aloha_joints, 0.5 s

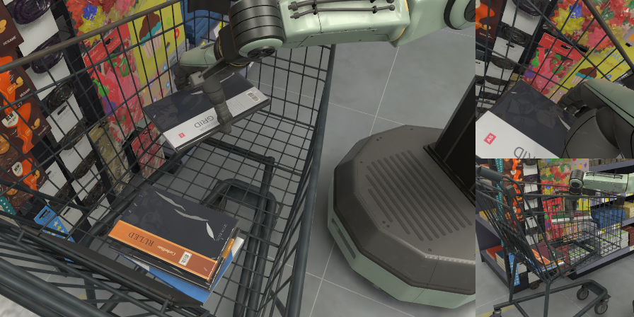R joints 3 19 77 -35 -83 72, 653 -138 679, 3 1 -100, 27 -96 0, 115, tips 19 -20 143, 28 132 145, 5 133 145, -16 132 143. Torso joints 563. Camera 793 431 1227, -22 -59 -78, -94 35 0
[0.051, 0.340, 1.342, -0.605, -1.442, 1.260, 1.00, 0.019, -0.020, 0.143, 0.028, 0.132, 0.145, 0.005, 0.133, 0.145, -0.016, 0.132, 0.143, 0.563]

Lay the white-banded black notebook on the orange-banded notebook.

[0.059, 0.297, 1.417, -0.476, -1.268, 0.916, 1.00, 0.016, -0.010, 0.145, 0.028, 0.121, 0.149, 0.006, 0.131, 0.146, -0.016, 0.125, 0.145, 0.564]
